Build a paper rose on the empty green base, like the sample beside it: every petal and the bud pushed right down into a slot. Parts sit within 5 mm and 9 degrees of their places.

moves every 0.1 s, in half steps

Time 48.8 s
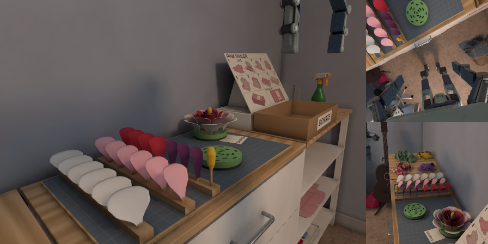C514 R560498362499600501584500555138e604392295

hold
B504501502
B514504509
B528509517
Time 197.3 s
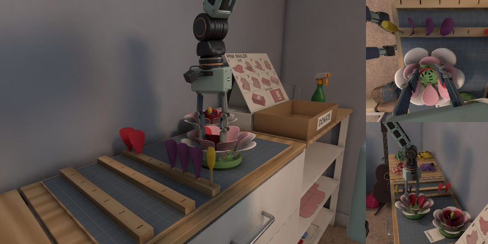C514 R519550410501600502413500550050e549413362

hold
hold
R500500500500500500512
hold
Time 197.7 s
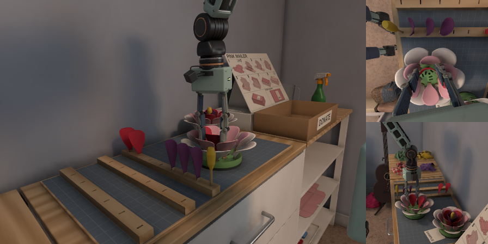C514 R519550410501600502413500550051e549413362

hold
hold
R500496500
R499482497
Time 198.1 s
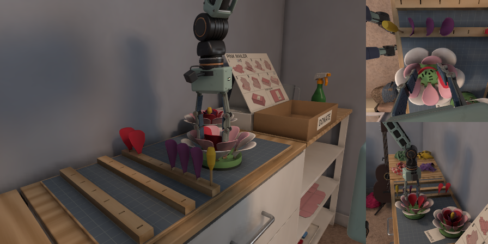C514 R519550410501600502413500550062e549412361

R494464498500504500500
R470454507500522500500
R444458516500544500500
R428474523498562499500
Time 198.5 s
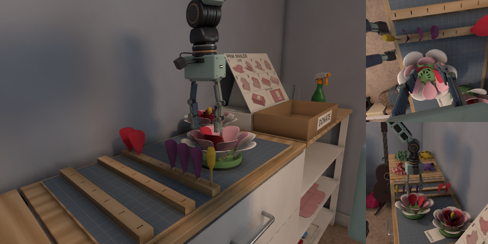C514 R513541412501600502423499564062e547410357

R420488525498572499500
R420496525500576500500
R423498524502578501500
R427500524502580501500
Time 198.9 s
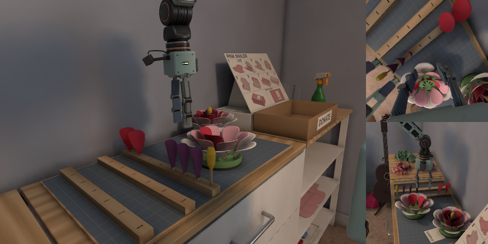C514 R496539417502600500469500595062e534417358

R427500524502580501500
R425502523502578501500
R425502523502578501500
R420502525502578501500
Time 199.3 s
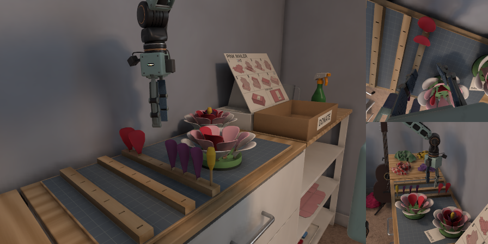C514 R480539422501600500527500596062e523427359

R419504526502574501500
R425506523502558501500
R437508521502544501500
R458508513502526501500
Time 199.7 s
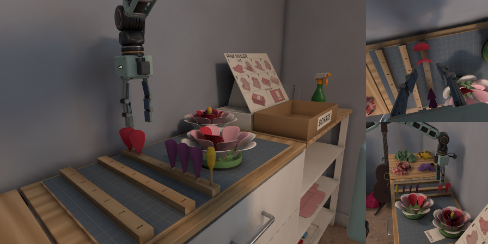C514 R464540427501600499567500574062e513441361

R481510507502510501500
R493506503
R497502501501500503500
hold
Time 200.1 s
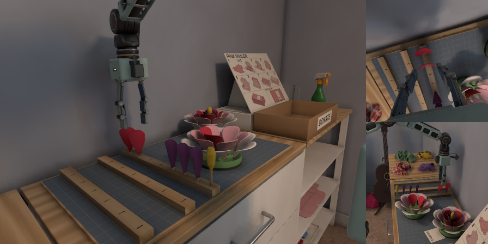C514 R461542428500600500570500571062e512443362

hold
hold
R500522500500500500510
R500544500
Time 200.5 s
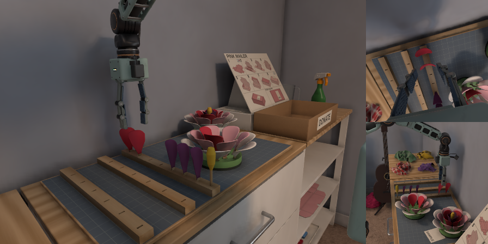C514 R461543428500600500570500571062e512444362

R500552500
R501540503
R502522501
R500508500
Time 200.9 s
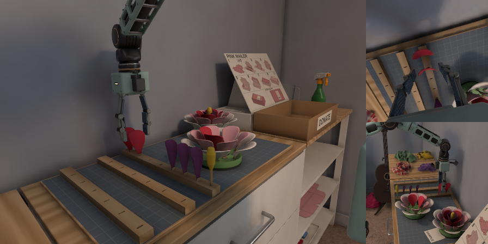C514 R461552428500600500570500571072e511448364

hold
hold
R500500500500500500478
hold
hold
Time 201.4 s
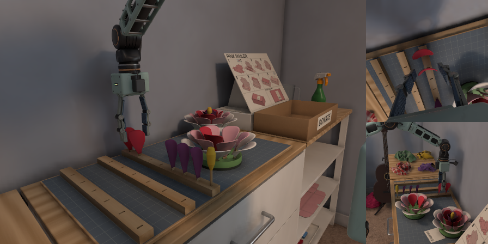C514 R461552428500600500570500571070e511448364

hold
hold
hold
R500500500500500500494
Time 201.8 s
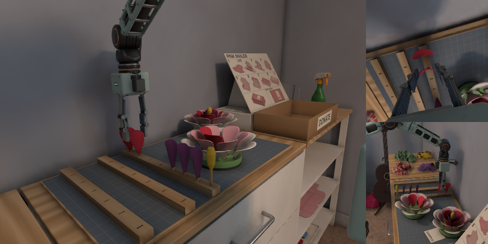C514 R461552428500600500570500571053e511448364

hold
hold
hold
hold
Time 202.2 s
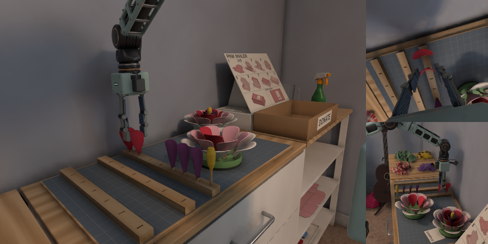C514 R461552428500600500570500571050e511448364

R500498500
R500496500
hold
hold
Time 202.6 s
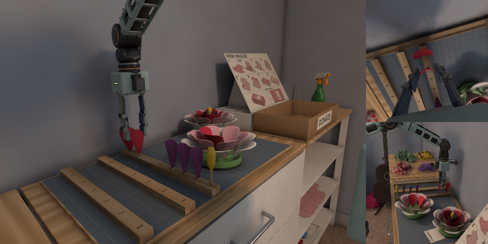C514 R461551428500600500570500571049e511448364

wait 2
R500498500
Re494500494
hold
R500500500
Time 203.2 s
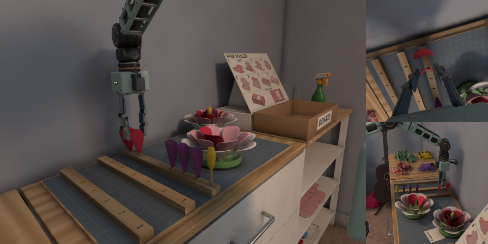C514 R461551428500600500570500571049e510448363

hold
hold
hold
R500480500
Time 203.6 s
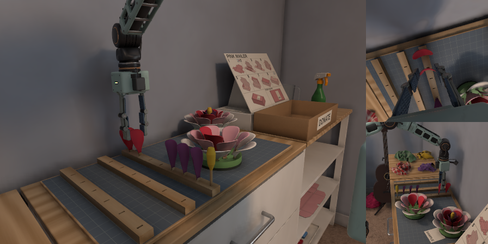C514 R461551428500600500570500571049e510448363

R501458498500504500500
R508430498500518500500
R518412497500538500500
R536414492500556500500
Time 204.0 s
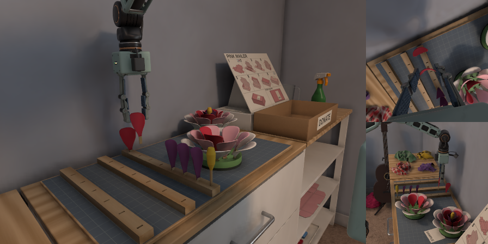C514 R464535427499600500583501556049e512440360

R553428489501570498500
R564450486501574498500
R568466487500576500500
R572480487500580500500
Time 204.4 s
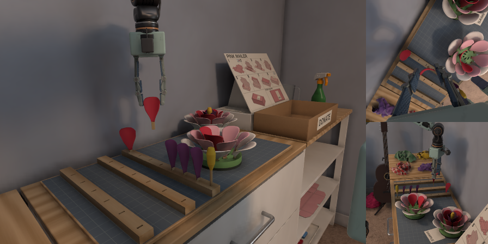C514 R478525425499600501600501503049e517426352

R571488486501580498500
R570494488501582498500
R567498488501580498500e503480473
R567500488499580497500e500486474
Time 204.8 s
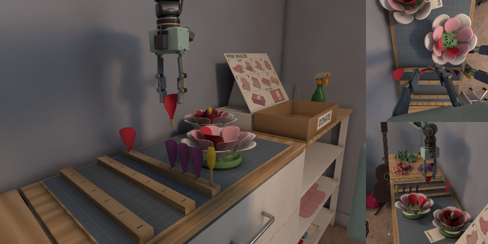C514 R493524422500600502584501445049e520418346

R565500487499580497500e501486477
R568500487501580498500e504486479
R568500487501578498500e503488481
R569502485499578497500
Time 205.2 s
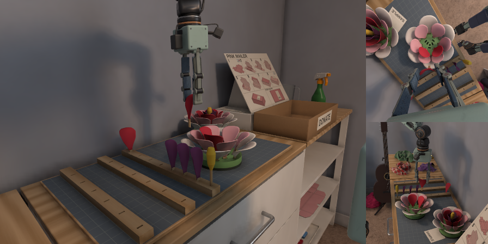C514 R506524419501600502544501410049e521415341

R572504487499580497500
R575508487499578497500
R579514484499578497500
R580530483499574497500
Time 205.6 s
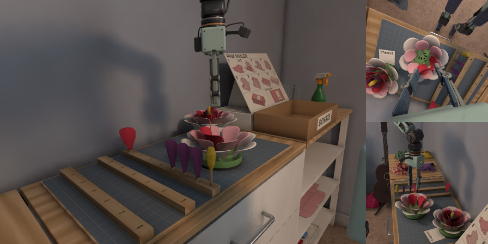C514 R525526416503600500479500402049e521414339

R576546485501568498500
R553558491500546500500
R528562494498524499500
R511548498499510497500
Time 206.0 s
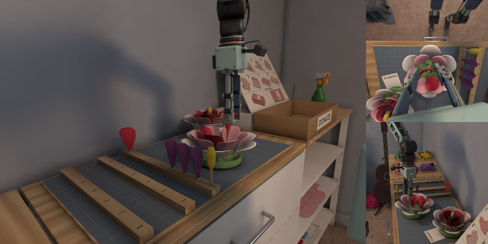C514 R535539414503600498451500413049e520418344

R503530499
R498512499
hold
hold
hold
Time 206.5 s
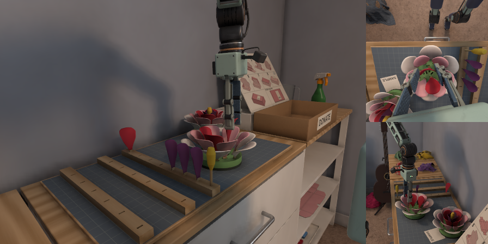C514 R535541414503600499450501413049e518420345

R500500500
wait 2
R499510509
R499520516
R501518513
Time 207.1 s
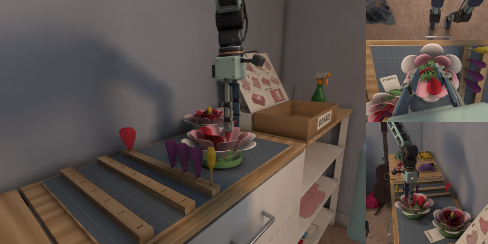C514 R535544416504600498450500413049e518422347

R501512503
R499508497
R500508500
R502510501
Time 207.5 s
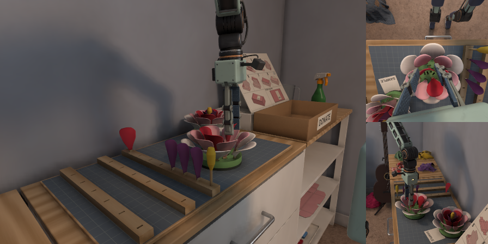C514 R535546416503600499450500413049e518423349

R500512500502500501500
R501518491512500503500
R501522484518500505500
R501516487515500503500
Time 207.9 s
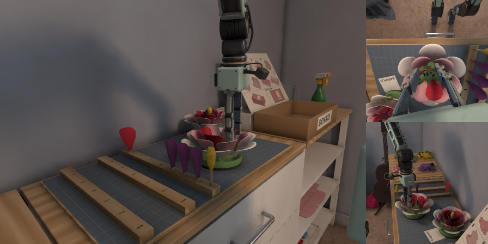C514 R535550414501600507450507414049e519421347

hold
hold
hold
R501500498500500500513
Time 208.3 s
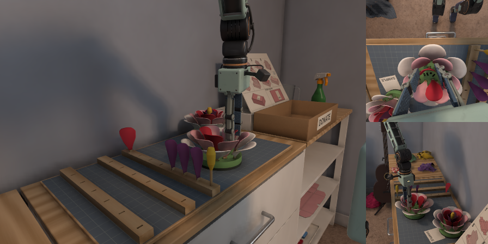C514 R535550414501600509450508414049e519420346

Re494504498
hold
R498500499
R500496500
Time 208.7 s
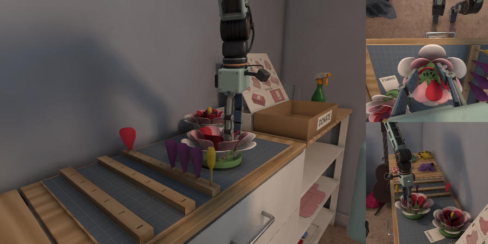C514 R535550414501600509450508414061e518420346

R503480499
R498462499498496499500
R472454506497474498500
R441458514496448495500
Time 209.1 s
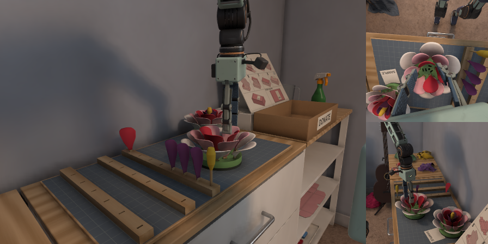C514 R531542415501600508462507408062e519418343

R423474520495432492500
R418488521497424491500
R422496521498420492500
R425498521498418492500
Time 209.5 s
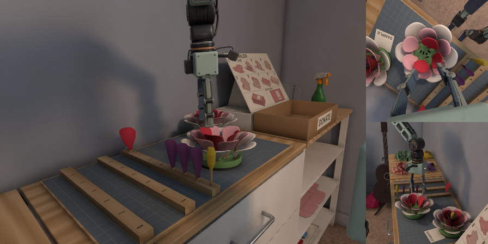C514 R514539419504600507519506402062e517419342

R431500518500420493500
R430502519503418492500
R431500518504418493500
R434500517504420493500
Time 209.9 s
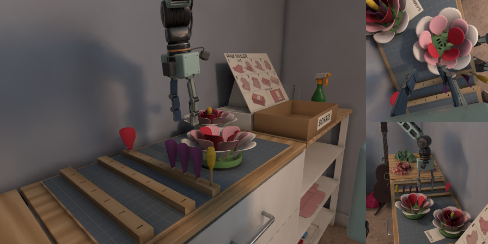C514 R499539423505599512573504432062e515422344

R434500517506420494500
R434500517508420495500
R431500518509416497500
R430500519509418497500
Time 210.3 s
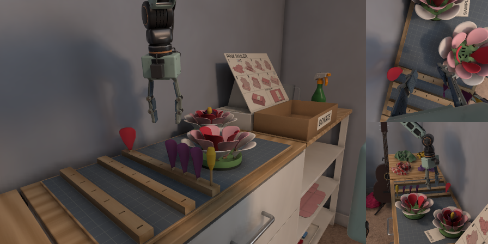C514 R484539427500598520599503487062e515423346

R428500520508418498500
R424500518509418501500e506510523
R420502520511420502500e508514529
R416502520509426504500
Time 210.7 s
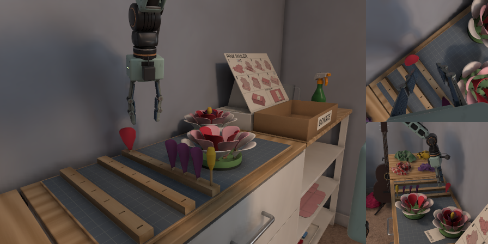C514 R469540430489597523592501539062e516426351

R422504521507438504500
R434506517505452503500
R455510511503470502500
R475512505502486501500
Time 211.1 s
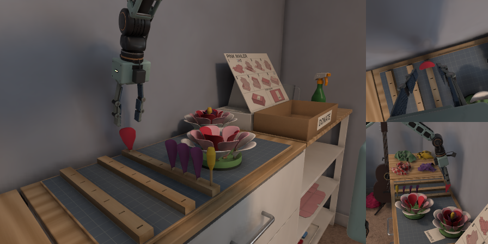C514 R455541434480596521571499571062e517432358

hold
hold
hold
hold
hold
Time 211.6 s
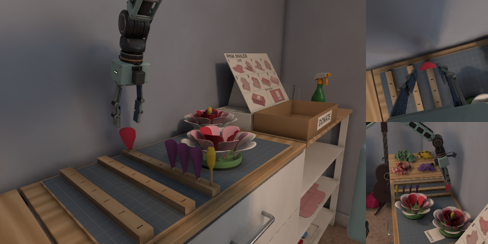C514 R454542434479596521570500571062e517433359

R497522505499500502510
R494542510
R492548512500500500500
R494538510
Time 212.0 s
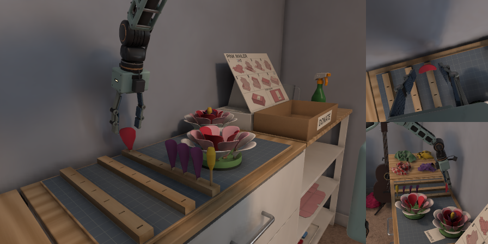C514 R453549436479596520570500571072e515438362

R497520505
R499506502
R500500500
hold
R500500500500500500478
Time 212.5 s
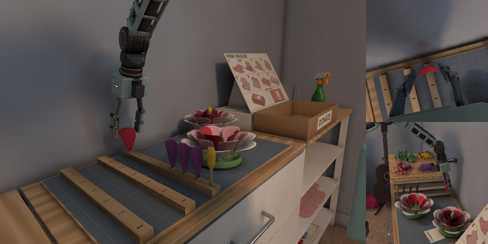C514 R453551436479596521570500571072e514440363

hold
hold
hold
hold
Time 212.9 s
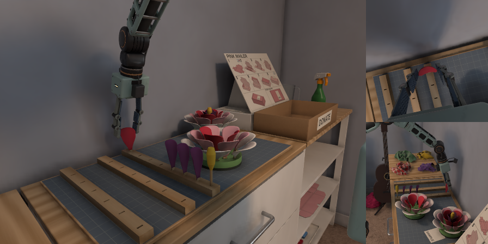C514 R453551436479596521570500571056e514440363

hold
hold
R500500500
R500498500
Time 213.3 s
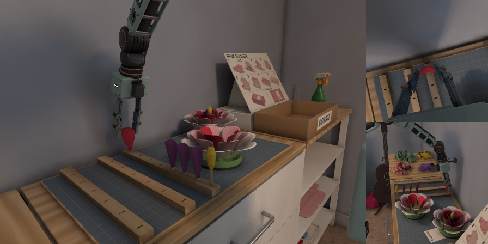C514 R453551436479596521570500571051e514440363

hold
R500498500
hold
hold
R500480500
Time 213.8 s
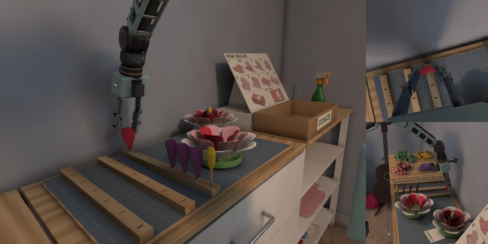C514 R453551436479596521570500571050e515440362

R502454501500502500500
R509420501500510500500
R523398498500518500500
R547396494502530501500
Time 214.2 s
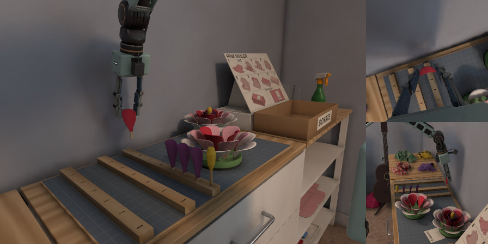C514 R456533436480595523577500564050e517431358

R578410490501544498500
R600438488501552498500
R610466488500554500500
R620484487500558500500
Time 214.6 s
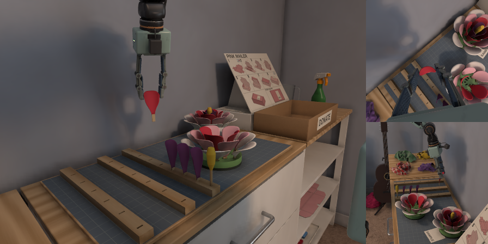C514 R478521434490595529595501530050e523416346

R623496486501560498500
R623502486501562498500
R618502486501560498500
R621506485501558498500e498490473
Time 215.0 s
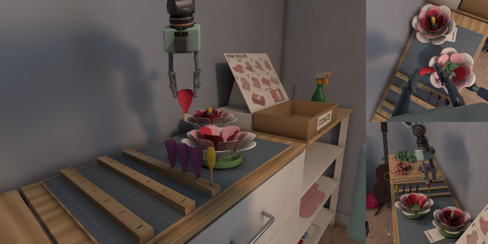C514 R505521431503595532599501485050e527409338

R621516485499554497500
R616538487499548497500
R602560490499542497500
R569574492499528497500
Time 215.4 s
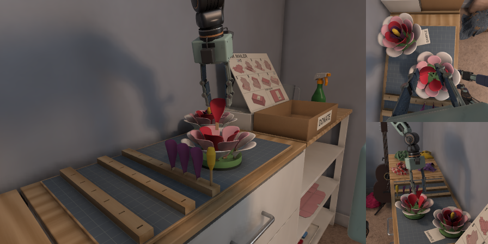C514 R528530428514595528588501453050e526410338

R531574496501512498500
R509554497501504498500
R501532498
R498512499
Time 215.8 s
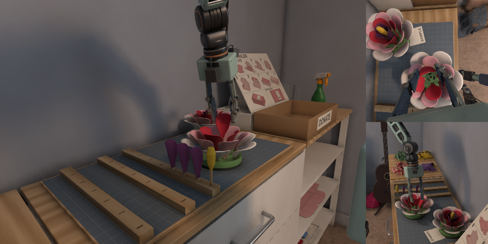C514 R530541427516595528587500450050e522415343

hold
hold
hold
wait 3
R498510499
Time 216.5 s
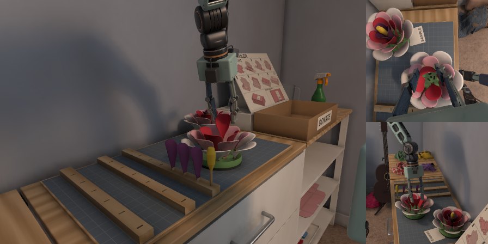C514 R530541427516595528587500450050e522415343

R495520497
R498520499
R502514501
R502510501
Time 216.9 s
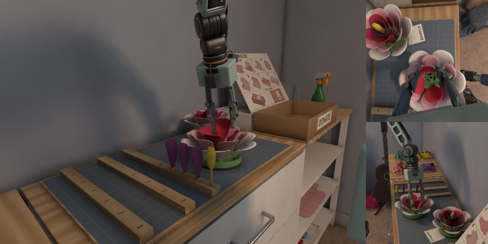C514 R530545427516595528587500450050e521417345

R500508500
R500508500
R502512501
R504518505495500504500
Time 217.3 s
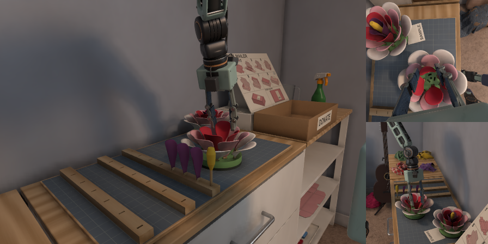C514 R530547427516595528587500450050e521418346

R505522508488500507500
R503516507
hold
hold
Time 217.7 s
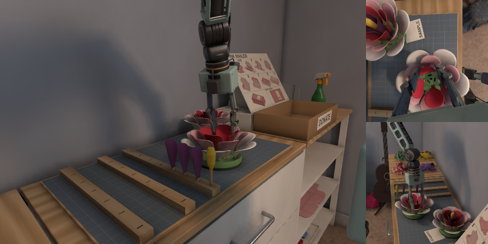C514 R530550429513596524587500450051e523419351

hold
R502500501500500500512
R500500500
hold
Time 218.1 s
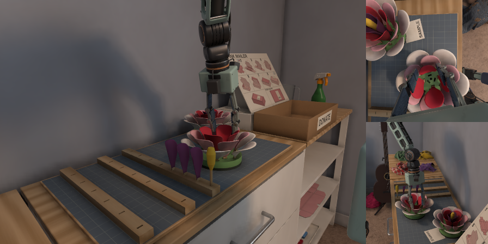C514 R530550429513596524587500450062e523419351

hold
R500498500
R502484501
R500466500500498500500
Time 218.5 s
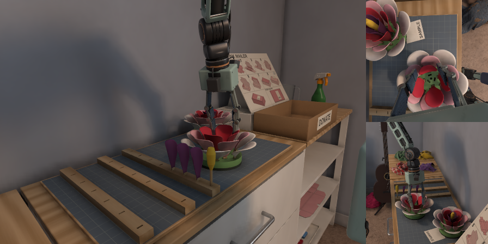C514 R530548429513596524587500450063e524419350

R490452482496484502500
R478448460493466503500
R466464438491448503500
R457484427486438503500
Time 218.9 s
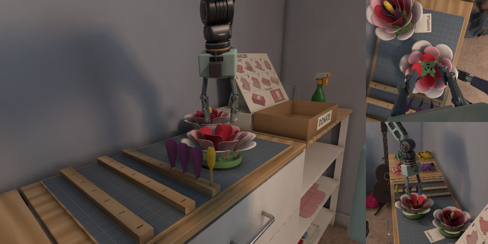C514 R525538419504598521598500478063e532409344

R456494424484432502500
R458498425483430501500
R459500426484430499500
R460500429485430497500
